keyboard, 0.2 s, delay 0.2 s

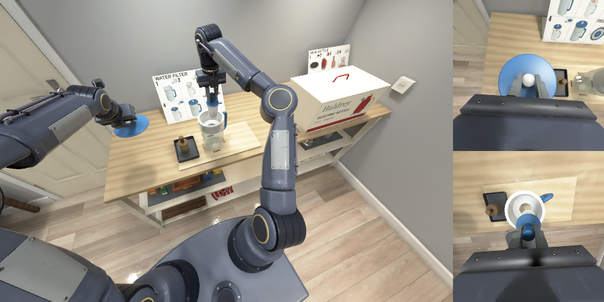R -63 387 597, -2 100 5, 94 0 35, 23. L -393 409 467, -18 81 56, 95 0 30, 25. Camera 715, 0 79 61, 100 0 0

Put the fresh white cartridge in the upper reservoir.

R> k1 x23 L> x25
